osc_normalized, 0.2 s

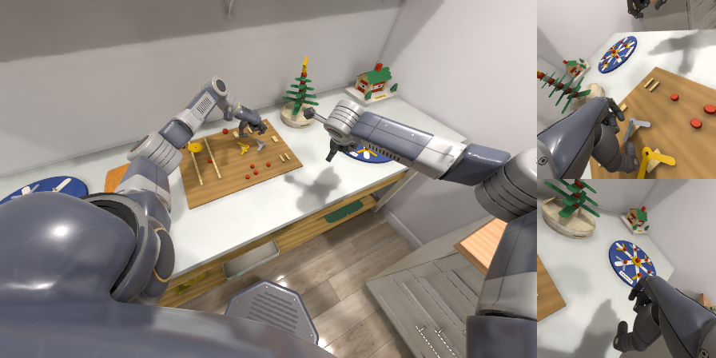R 604 -40 132, 0 0 -100, 94 -34 0, 26, tips 16 18 107, 16 75 108, 6 44 74, -10 40 66, -22 39 60. L 656 295 76, 0 0 -100, -55 83 0, 26, tips 16 -19 107, 17 -75 107, 6 -44 74, -10 -40 66, -22 -39 59. Base. Head 20 53. Camera 107 25 585, 56 21 -80, 34 -94 0

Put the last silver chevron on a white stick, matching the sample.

[0.000, 0.000, 0.000, 0.000, 0.000, 0.000, 0.47, 0.000, 0.000, 0.000, 0.000, 0.000, 0.000, 0.000, 0.000, 0.000, 0.000, 0.000, 0.000, 0.000, 0.000, 0.000, 0.000, 0.000, 0.000, 0.000, 0.000, 0.000, 0.46, 0.000, 0.000, 0.000, 0.000, 0.000, 0.000, 0.000, 0.000, 0.000, 0.000, 0.000, 0.000, 0.000, 0.000, 0.000, 0.141, -0.140, 0.003, 0.000, 0.000]
